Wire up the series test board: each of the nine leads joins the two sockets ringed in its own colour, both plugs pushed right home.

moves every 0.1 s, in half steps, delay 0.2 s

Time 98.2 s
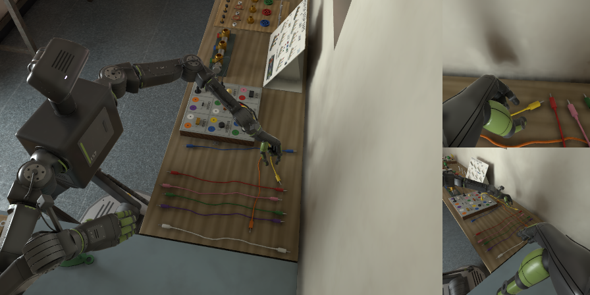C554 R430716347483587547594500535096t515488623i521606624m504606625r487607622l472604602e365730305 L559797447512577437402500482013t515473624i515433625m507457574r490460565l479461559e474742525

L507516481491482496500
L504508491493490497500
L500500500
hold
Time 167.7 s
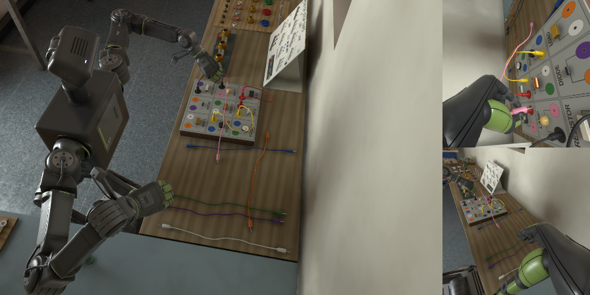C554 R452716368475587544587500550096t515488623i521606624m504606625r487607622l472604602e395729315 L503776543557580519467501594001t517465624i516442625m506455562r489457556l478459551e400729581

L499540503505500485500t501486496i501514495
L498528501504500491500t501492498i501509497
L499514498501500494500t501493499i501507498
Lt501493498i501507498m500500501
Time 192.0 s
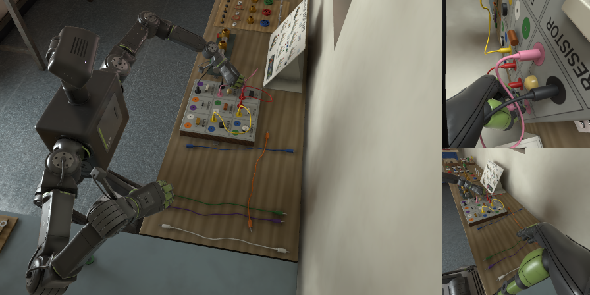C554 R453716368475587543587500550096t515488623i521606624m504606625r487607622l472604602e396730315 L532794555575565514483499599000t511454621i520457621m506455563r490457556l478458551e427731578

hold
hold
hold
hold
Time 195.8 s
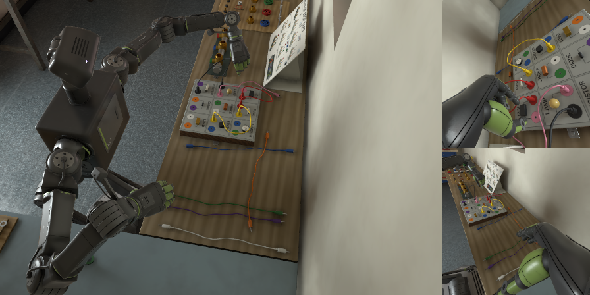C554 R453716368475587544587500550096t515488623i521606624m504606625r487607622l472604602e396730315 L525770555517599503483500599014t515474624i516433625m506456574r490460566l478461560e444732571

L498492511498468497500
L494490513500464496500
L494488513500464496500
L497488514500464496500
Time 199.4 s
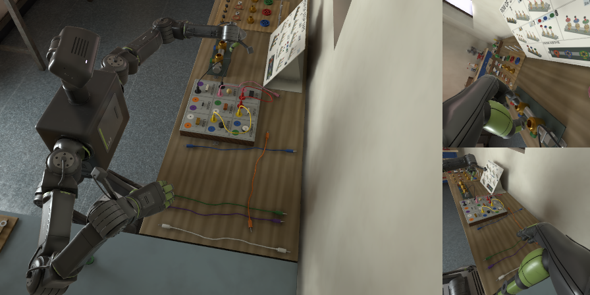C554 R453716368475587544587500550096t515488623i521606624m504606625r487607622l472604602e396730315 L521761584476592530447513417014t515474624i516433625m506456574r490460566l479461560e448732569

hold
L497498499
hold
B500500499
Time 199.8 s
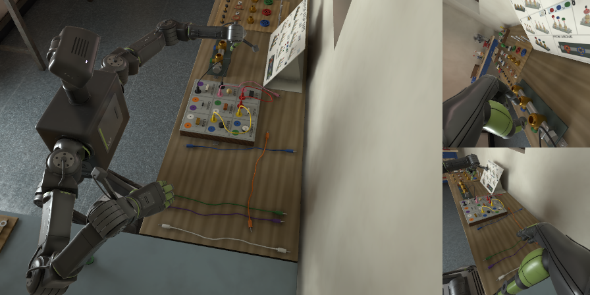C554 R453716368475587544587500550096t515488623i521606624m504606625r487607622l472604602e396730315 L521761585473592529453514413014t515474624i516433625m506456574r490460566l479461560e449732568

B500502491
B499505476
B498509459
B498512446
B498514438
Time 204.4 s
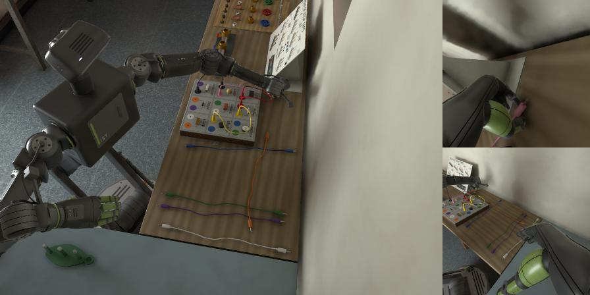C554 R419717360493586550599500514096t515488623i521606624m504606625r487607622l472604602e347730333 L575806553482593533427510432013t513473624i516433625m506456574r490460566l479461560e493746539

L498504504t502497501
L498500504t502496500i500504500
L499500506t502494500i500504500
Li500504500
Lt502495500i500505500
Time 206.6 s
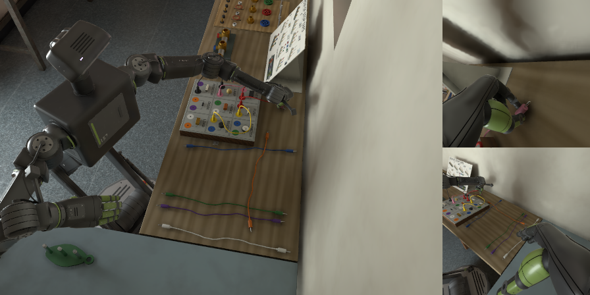C554 R419716360493587550599500514096t515488623i521606624m504606625r487607622l472604602e347730333 L578805535490596525428510432002t514466625i516442625m506456567r491459560l479460554e495747536

L497502499t500501500i500499500
Lt500503500i500497500
L498498501499500498500t500505500i499495500
L498490501492500495500t501508500i499492500m500500502r500500502l500500502
L498484504486498490500t501508500i499494500m500500505r500500503l500500503
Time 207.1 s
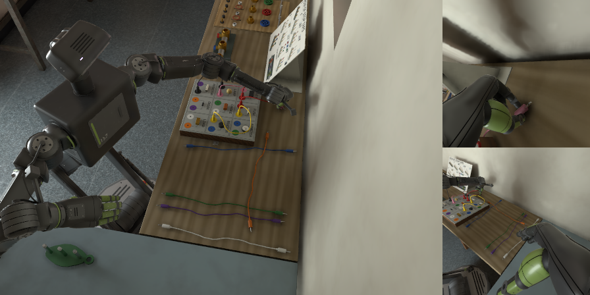C554 R419716360493587550599500514096t515488623i521606624m504606625r487607622l472604602e347730333 L578806535490596525428510432004t514467625i516441625m506456567r491459560l479460554e495748535

L495484508480496484500t501503500m500500505r499500504l500500503
L493488507474496481500t501499500i500499500m500501503
L494490506472496478500m500500502r500500502l500500502
L493490504472496478500m500500502r500500502
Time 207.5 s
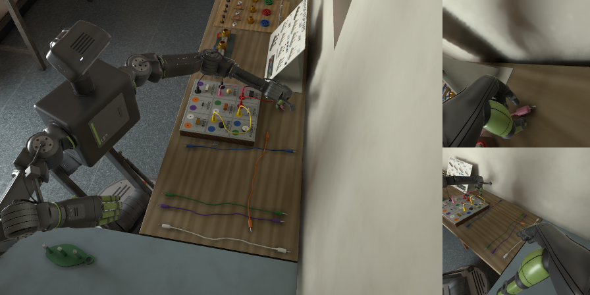C554 R420716360493586550599500514096t515488623i521606624m504606625r487607622l472604602e347730333 L578804535497599516429509430015t514475625i515433625m506456572r490459563l479460557e492746541

L493492504472496478500
L493492504472496478500l500501501
L493492504473498477500r500500501
L492492505473498477500
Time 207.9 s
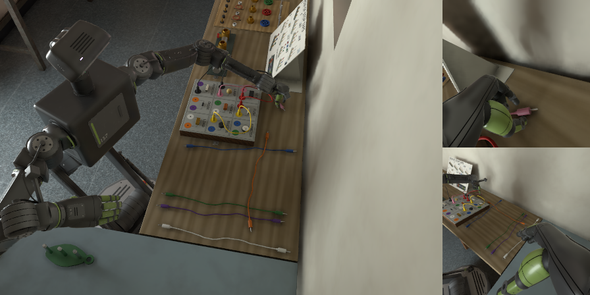C554 R419716360493587550599500514096t515488623i521606624m504606625r487607622l472604602e347730333 L578802535514599495433506426013t515473625i515433625m506457574r490459565l478460559e485743552

L490494506473498477500
L490494506473498477500l501500500
L490494506475498476500
L489496505476498477500
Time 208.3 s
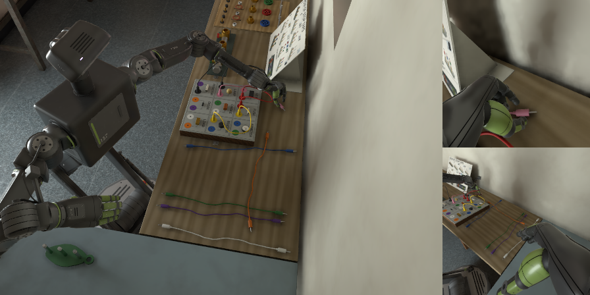C554 R419716360493587550599500514096t515488623i521606624m504606625r487607622l472604602e347730333 L577801536532592476435503424013t515473625i515433625m506457574r490459566l478461559e479739560

L490500504478498481500
L494502502483498485500
L496500500
L497498499498500497500
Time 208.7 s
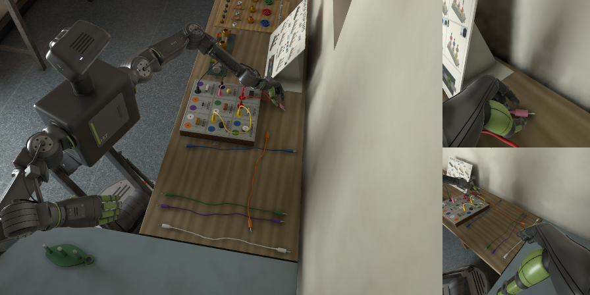C554 R419716360493587550599500514096t515488623i521606624m504606625r487607622l472604602e347730333 L576800536548578461437500423013t515473625i515433625m506457574r490459566l479461559e473733566

hold
hold
hold
hold
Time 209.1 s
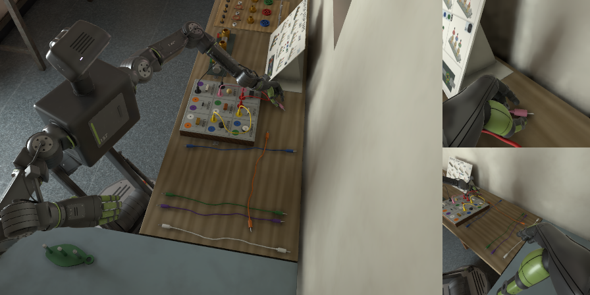C554 R419716360493587550599500514096t515488623i521606624m504606625r487607622l472604602e347730333 L576800536550576459437500423013t515473625i515433625m506457574r490459566l479461559e473733566

L498498501
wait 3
L498498501
hold
hold
Le497506499
L498498501e494512502
Le497512502
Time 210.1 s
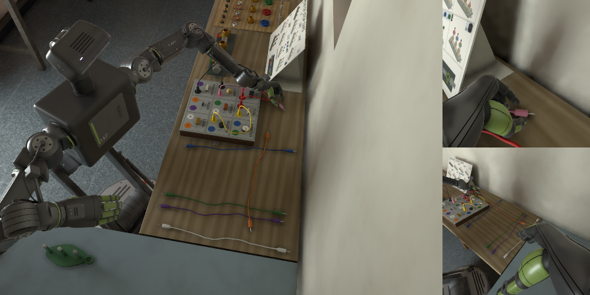C554 R419716360493587550599500514096t515488623i521606624m504606625r487607622l472604602e347730333 L576800536550576459437500423013t515473625i515433625m506457574r490459566l479461559e473733566

Re496496500 Le492514503
hold
L498498504500498500500e492516503
Le492522503
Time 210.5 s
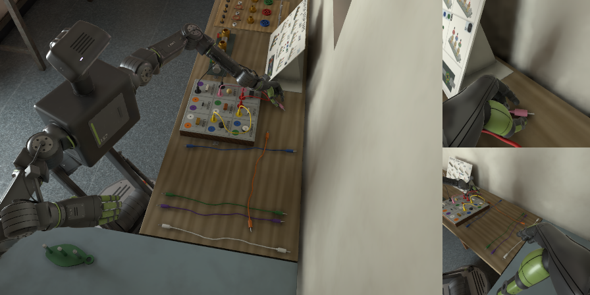C554 R419716360493587550599500514096t515488623i521606624m504606625r487607622l472604602e348730333 L575800536550576459436500423013t515473625i515433625m506457574r490459566l479461559e472736566

Le492522503
Le489528502
Le484542501
L498498501e485548498
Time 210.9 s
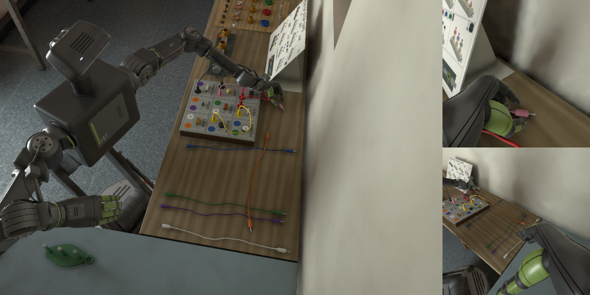C554 R419716360493587550599500514096t515488623i521606624m504606625r487607622l472604602e347730333 L576800536550576459437500422013t515473625i515433625m506457574r490459566l479461559e470739567

Le481554496
Le480560491
L498498501e481562486
L500498500500500500500e483564480
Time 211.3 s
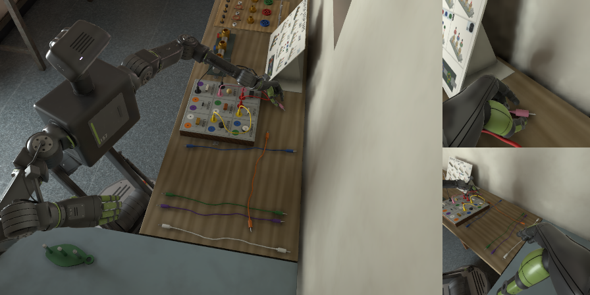C554 R419716360493587550599500514096t515488623i521606624m504606625r487607622l472604602e347730333 L576800536550576459437500423013t515473625i515433625m506457574r490459566l479461559e467749567

Le485562476
L502506499499510498500e489536486
L507514500498526497500
L508518502496536498500
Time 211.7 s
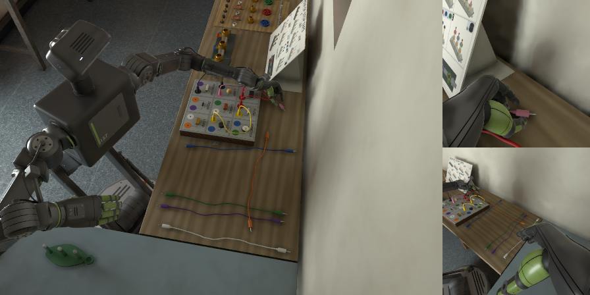C554 R419716360493587550599500514096t515488623i521606624m504606625r487607622l472604602e347730333 L576801536550576458436500423013t515473625i515433625m506457574r490459566l479461559e463763563

L508518502496536498500
L508516502495532496500
L507512503497528495500e517474501
L505510504498518497500
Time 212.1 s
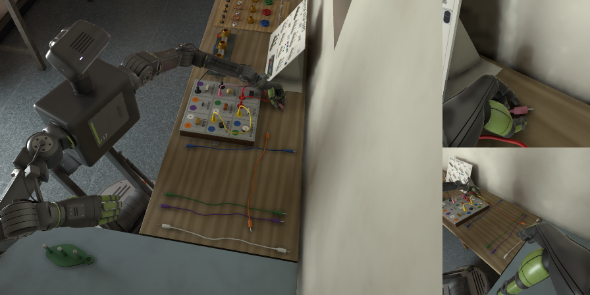C554 R419716361493587550599500514096t515488623i521606624m504606625r487607622l472604602e347730333 L577805536539574445419499442013t515473625i515433625m506457574r490459566l479461559e464758564

L501514502500508500500
L499514498501504502500t498499499
hold
Lt496498499
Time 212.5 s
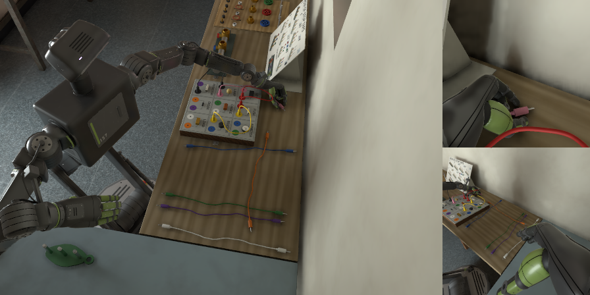C554 R419716360493587550599500514096t515488623i521606624m504606625r487607622l472604602e347730333 L579806536534572440413501451014t517474625i516435625m506457574r490459566l479461559e467756564

Li499498501
Li499497501
Lt496498500
Lt496498500
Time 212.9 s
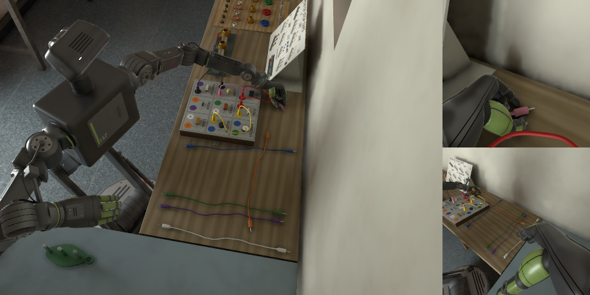C554 R419716360493587550599500514096t515488623i521606624m504606625r487607622l472604602e347730333 L579806536534572440413501452013t517474624i516435625m506457574r490459566l479461559e467756564

Lt495498500i498496501
hold
Lt497494499i500504500
L498512497501500502500t499494500i501505500
L498510497502500499500i501506500
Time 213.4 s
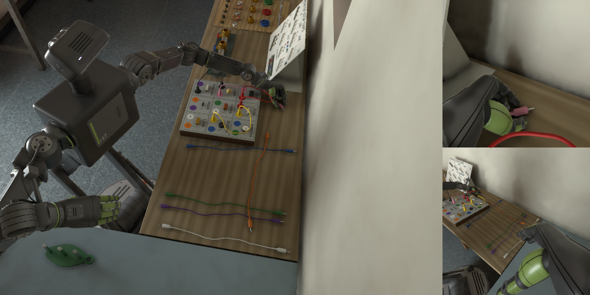C554 R419716360493587550599500514096t515488623i521606624m504606625r487607622l472604602e347730333 L579806536534572440412501452012t516473625i515435626m506457574r490459566l479461559e467756564

Lt499495500i501506500
Lt498494500i500506500
Li501506500
Lt498497499i500503499
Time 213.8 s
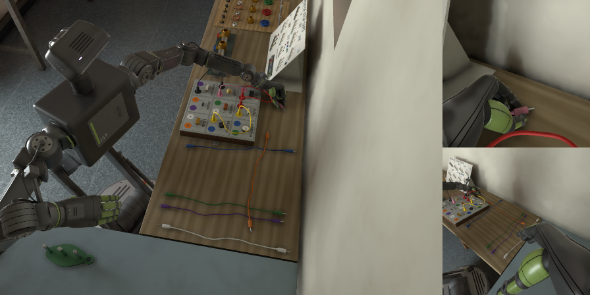C554 R419716360493587550599500514096t515488623i521606624m504606625r487607622l472604602e347730333 L579806536535572440413503452004t517468625i516441626m506457574r490459566l479461559e467756564

Lt498493497i501507497m500500499r500500499l500500499
L498508497t498489496i501511496m500500497r500500497l500500497
L498506497t499487496i502512496l501500497
L498502497t499487496m500500497r500500497
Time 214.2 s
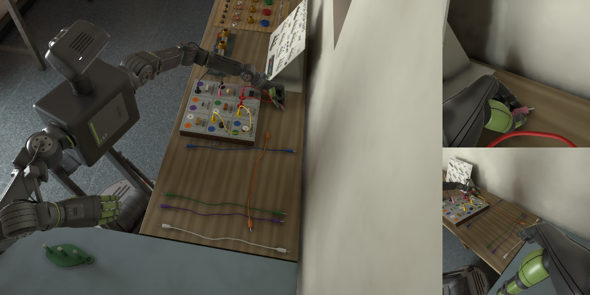C554 R419716360493587550599500514096t515488623i521606624m504606625r487607622l472604602e347730333 L579806536535572440413503452003t517467625i516443626m506456574r490459565l479461559e467756564

L496494498m500500497r500500497l501499498
L496486498m500500497l500500498
L499476498t500491497i501508497m500500497r500500497l500500498
L499474498t500494498i500505498m500500497l500500498
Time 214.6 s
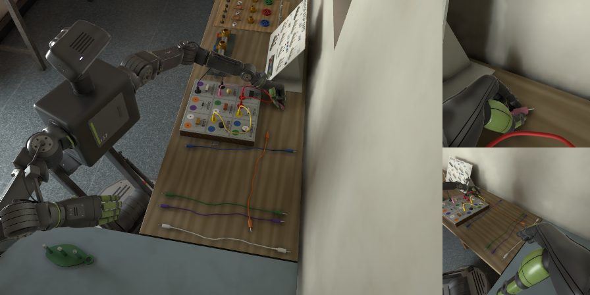C554 R419716361493587550599500514096t515488623i521606624m504606625r487607622l472604602e347730333 L579806536535572440412502452002t516466624i516443626m506456569r490460561l479460555e467755564

L497482499r500499498l500499499
Li501506498
hold
L499498498
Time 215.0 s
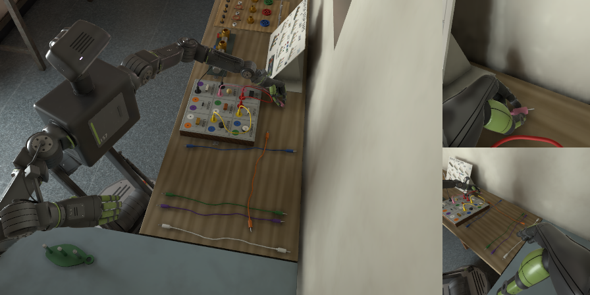C554 R419716360493587550599500514096t515488623i521606624m504606625r487607622l472604602e347730333 L578802536534573440412502452002t516467624i516442626m507456566r490459559l479460553e467752565

hold
L499494498501502502500t501492498i501507498r500499500
L497478499504506502500i501508497
L497464502509510504500t501491498i501509497m500499499r500499499l500499499
L497458502514520508500m500499498
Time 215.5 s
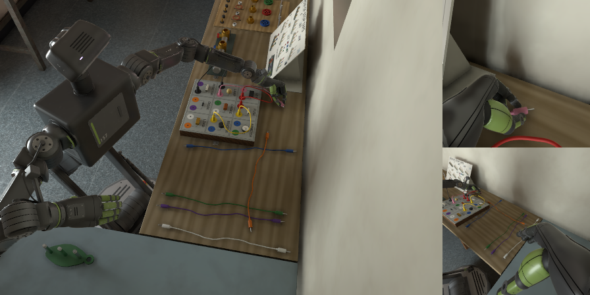C554 R419716361493587550599500514096t515488623i521606624m504606625r487607622l472604602e347730333 L579801536533573440412501453002t516466624i516442626m507456566r490458559l479460553e467752565

L496456500520528509500r499499498l500499499
L494456499521530508500
L494456499520530506500
L491456501522528505500
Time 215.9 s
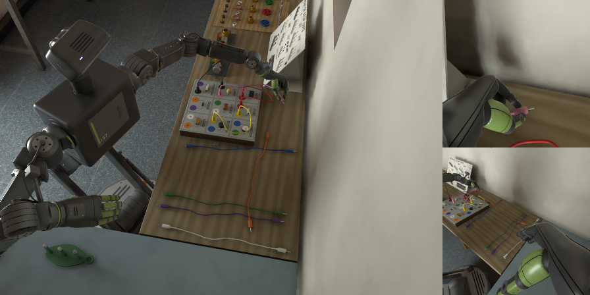C554 R419716361493587550599500514096t515488623i521606624m504606625r487607622l472604602e347730333 L577793536520582446405502468002t516466625i516443626m507455565r490457557l478458552e469746566

L485460502524530504500
L482462505523530502500
L478464507522528501500
L475466506523530499500
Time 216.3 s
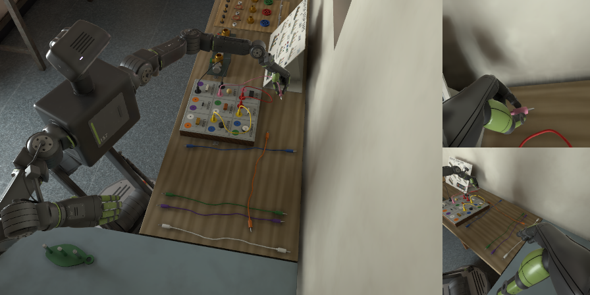C554 R419716361493587550599500514096t515488623i521606624m504606625r487607622l472604602e347730333 L575784537506590458401502490002t516466625i516443626m507455564r490457557l478458552e472741565

L473470505523530499500e494486506
L469470508522528498500e488506507
L468474509523528495500e486514509
L468474509522530493500t502491498m500500499l500500499
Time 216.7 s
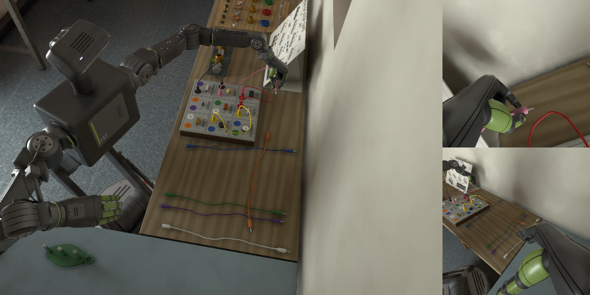C554 R419716361493587550599500514096t515488623i521606624m504606625r487607622l472604602e347730333 L569778539498597474401502513002t516466625i516443626m507455564r490457557l478458552e472736567

L465474508522530493500t502489497i501510497
L465476508521530492500t502490497i502509497
L466478510520528490500t501489496i502511496m500500499r500500499
L464478511520528490500t501491497i502509497
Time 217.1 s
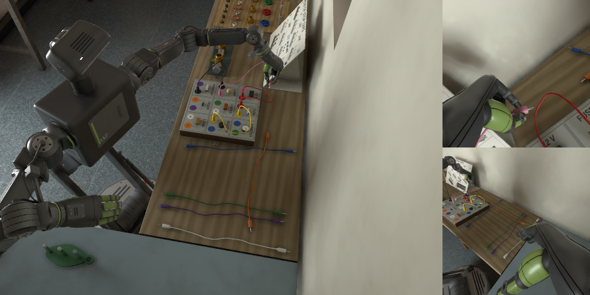C554 R419716361493587550599500514096t515488623i521606624m504606625r487607622l472604602e347730333 L562773542500600491406503535002t517466625i516443626m507455564r490457557l478458551e468741568

L463480509520530490500i501509497
L463482509519530488500t500489497i501511497
L461482510518528487500t500490497i501509497
L461486510516528485500
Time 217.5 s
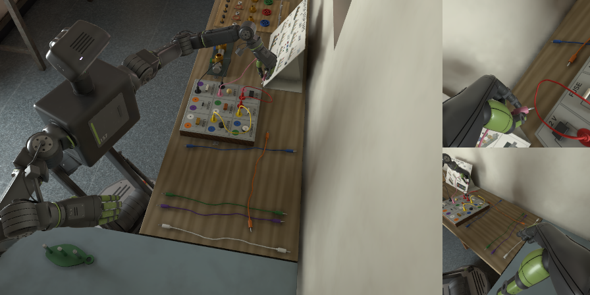C554 R419716361493587550599500514096t515488623i521606624m504606625r487607622l472604602e347730333 L555769545508599506417503555002t518466624i516443626m507455563r490457556l478458551e464748569

L460490511516530485500t500492498i501508497
L458496512515530483500t501490497i502510497
L459502514513530483500t500492498i501508498
L461510513513528483500t500490497i501509497
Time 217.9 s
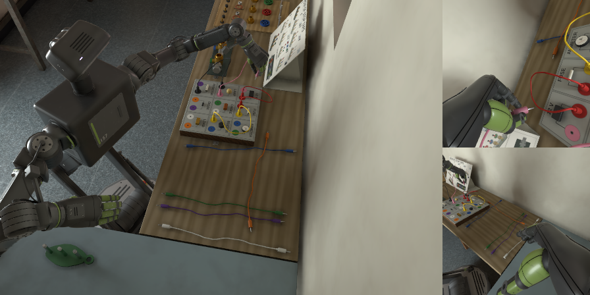C554 R419716361493587550599500514096t515488623i521606624m504606625r487607622l472604602e347730333 L546767548525596516434505575002t518466625i516443626m507455563r490457556l478458551e456758569

L464516511512528481500t500491498
L466522510512530481500
L470528509509530480500i501508497m500500501
L475532509509530480500
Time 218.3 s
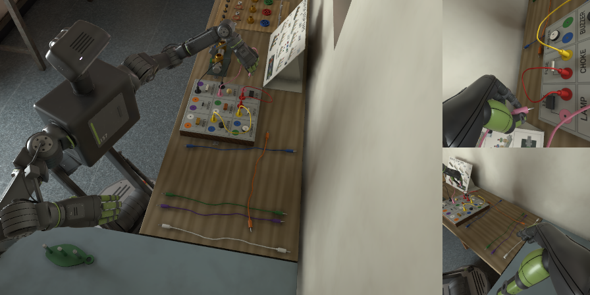C554 R419716361493587550599500514096t515488623i521606624m504606625r487607622l472604602e347730333 L539769550540590518450505586002t517466625i516443626m507455563r490457556l478458551e449766568

L479536508508530479500
L483538506505528478500
L484538505503528479500
L487538506503530479500
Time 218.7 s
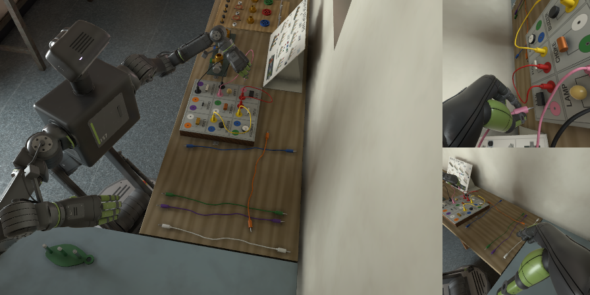C554 R419716361493587550599500514096t515488623i521606624m504606625r487607622l472604602e347730333 L534778552560580511474506596002t517466625i516442626m507455564r490457556l478458551e439777563

L490538506503528479500
L493532504501524483500
L494524502500518486500
L497512499500510493500
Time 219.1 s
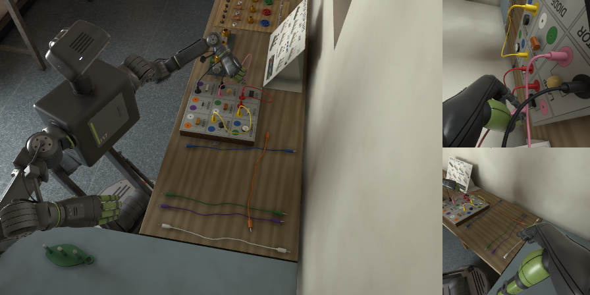C554 R419716361493587550599500514096t515488623i521606624m504606625r487607622l472604602e347730333 L532785553571570500493507600002t517466625i516442626m507455564r490457556l478458551e435781560

L500502500t498491497i501509497
hold
hold
hold
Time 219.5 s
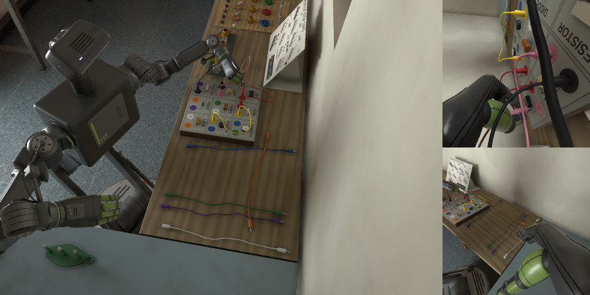C554 R419716361493587550599500514096t515488623i521606624m504606625r487607622l472604602e347730333 L532787553574567495500507600002t517466625i516442626m507455564r490457556l478458551e435783559

hold
hold
hold
L502502499
L502506496502500496500t500492498r500500501l501500501
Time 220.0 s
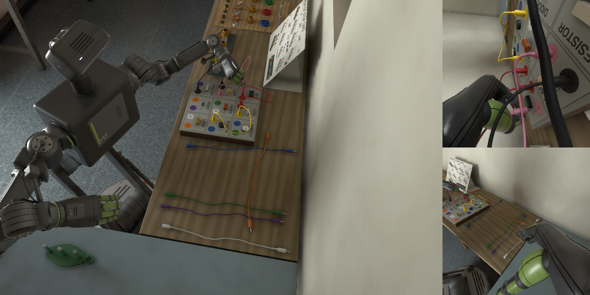C554 R419716361493587550599500514096t515488623i521606624m504606625r487607622l472604602e347730333 L532787553574567495500507600002t516466625i516442626m507455564r490457556l478458551e435782559

L504510495504502495500i501508498m500500501
L502512496t500493498
L501510497502500499500r500500501
L499508498m500501501l500501501
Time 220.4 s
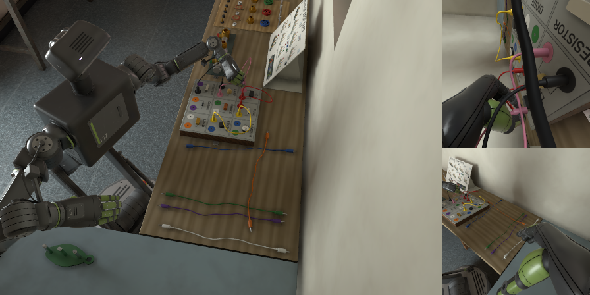C554 R419716361493587550599500514096t515488623i521606624m504606625r487607622l472604602e347730333 L533789553575565496501505600002t515466625i516442626m507455564r490457557l478458552e434783558

L500504500r500501501
L500504500m500500501
hold
L502504499
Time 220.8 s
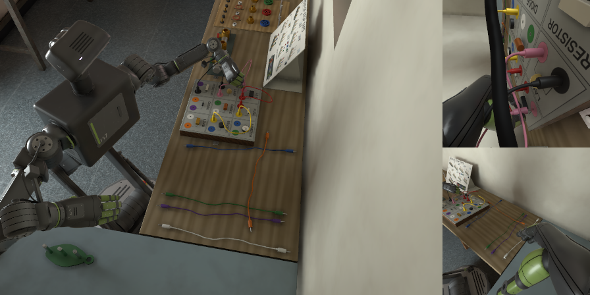C554 R419716361493587550599500514096t515488623i521606624m504606625r487607622l472604602e347730333 L533791552576565497501505600002t515466625i516443626m507456565r490458558l478459553e434784557

hold
L500502500
L498502501
L498502501
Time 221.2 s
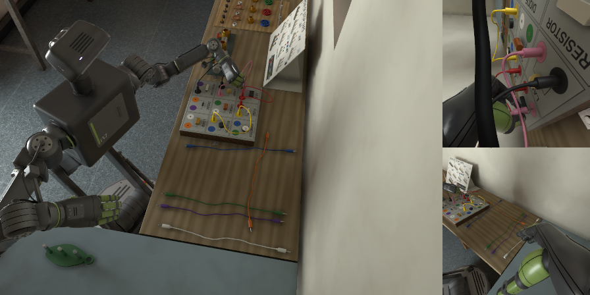C554 R419716360493587550599500514096t515488623i521606624m504606625r487607622l472604602e347730333 L533791552576565496501505600002t515466625i516443626m507456566r490458558l478459553e434784557

Lt500492497i501509497
L499502498t501490497i502510497m500500499
L501502497t501489497i502511496m500500498r500499499l501499499
Lt501488497i502512496r500499498
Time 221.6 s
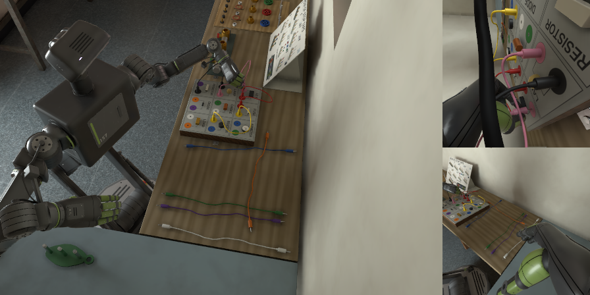C554 R419716360493587550599500514096t515488623i521606624m504606625r487607622l472604602e347730333 L533791552576565496501505600002t515466624i516443626m507456566r490458558l478459553e434784557

L503502501t501487496i502514495l500499499
Lt501486496m500499499l500500499
Ll500500499
Lr500499499
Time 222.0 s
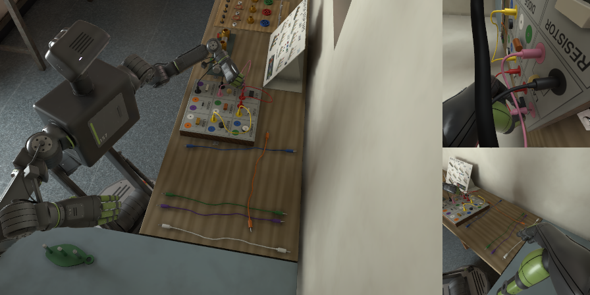C554 R419716360493587550599500514096t515488623i521606624m504606625r487607622l472604602e347730333 L533792552576565496501505600002t514466624i516443626m507455564r490457557l478458552e434784557

hold
hold
L501502502507500500500
L501504502513500499500
L501506502510500501500
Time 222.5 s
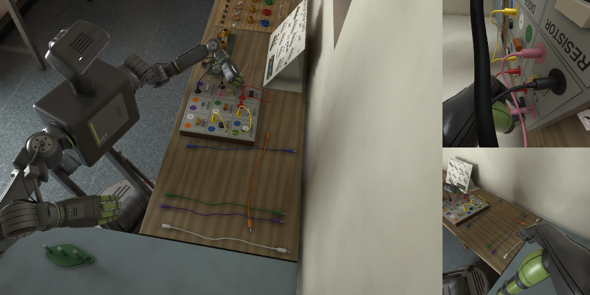C554 R419716360493587550599500514096t515488623i521606624m504606625r487607622l472604602e347730333 L533792552576565496501505600002t514466625i516443626m507454563r490457556l478458551e434784557

hold
L501506502
hold
hold
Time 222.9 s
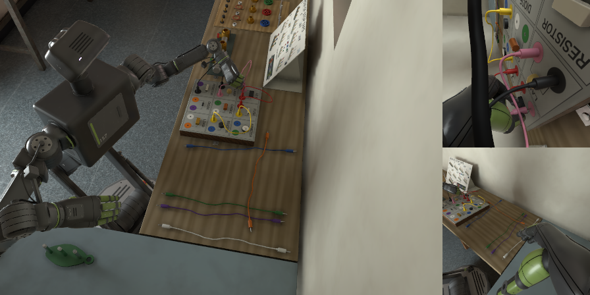C554 R419716360493587550599500514096t515488623i521606624m504606625r487607622l472604602e347730333 L533792552576565500501499600002t515465625i516443626m507454563r490457556l478458551e433784557

hold
L502506503t502484495i503517494
Lt502483494
L502508503i503518493m500500499
L502510503
hold
